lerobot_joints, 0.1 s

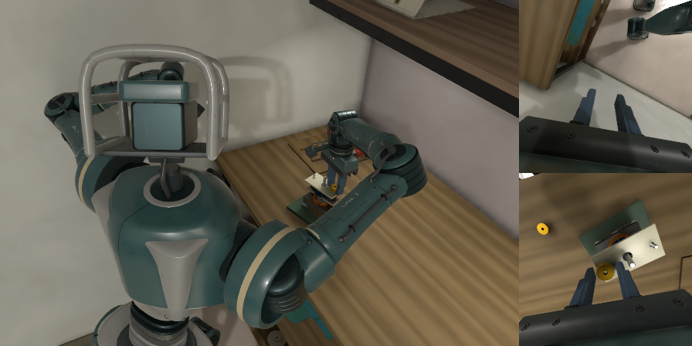R joints 110 16 -118 76 -66 74 78, 531 -76 140, 0 0 -100, 44 90 0, 34. L joints 91 79 -70 126 103 -107 -52, 330 330 221, 0 0 -100, -99 17 0, 32. Torso joints 373. Base. Camera -341 -491 930, 62 49 -62, 62 -78 1
{"right_j1.pos": 109.6, "right_j2.pos": 15.6, "right_j3.pos": -117.7, "right_j4.pos": 76.1, "right_j5.pos": -65.5, "right_j6.pos": 74.4, "right_j7.pos": 78.3, "right_grip.pos": 31, "left_j1.pos": 91.2, "left_j2.pos": 79.3, "left_j3.pos": -69.7, "left_j4.pos": 125.6, "left_j5.pos": 103.1, "left_j6.pos": -107.2, "left_j7.pos": -51.5, "left_grip.pos": 29, "t1.pos": 372.5, "forward.pos": 0.0, "left.pos": 0.0, "turn_left.pos": 0.0}

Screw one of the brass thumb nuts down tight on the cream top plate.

{"right_j1.pos": 107.5, "right_j2.pos": 16.5, "right_j3.pos": -114.4, "right_j4.pos": 76.2, "right_j5.pos": -68.6, "right_j6.pos": 76.3, "right_j7.pos": 51.8, "right_grip.pos": 31, "left_j1.pos": 91.2, "left_j2.pos": 79.3, "left_j3.pos": -69.7, "left_j4.pos": 125.6, "left_j5.pos": 103.1, "left_j6.pos": -107.2, "left_j7.pos": -51.6, "left_grip.pos": 29, "t1.pos": 372.5, "forward.pos": 0.1, "left.pos": 0.2, "turn_left.pos": 0.0}
